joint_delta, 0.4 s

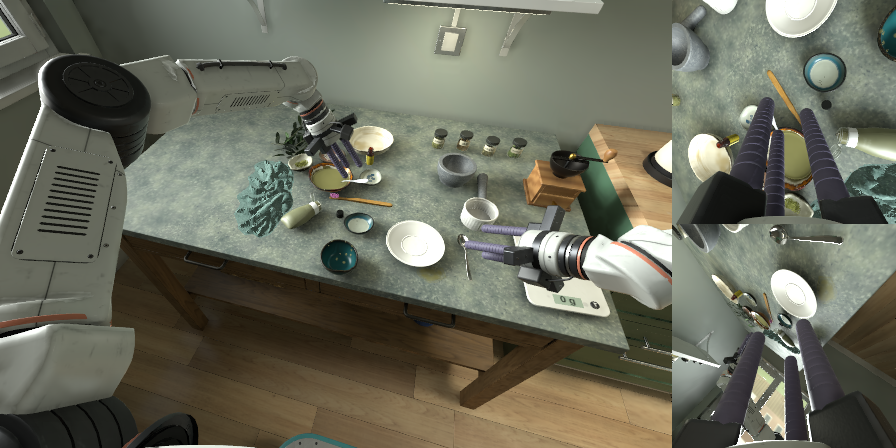R joints 157 26 0 133 103 -23 -73, 559 -160 170, 51 57 -65, -28 -60 -75, 45. L joints 110 30 49 64 -7 -73 99, 759 154 137, 2 -52 -85, -93 30 -21, 37. Torso joints 755. Camera 132 20 650, 63 17 -76, 26 -96 0

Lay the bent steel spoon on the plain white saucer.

R501501500500498500502500 L435431538365477449375500
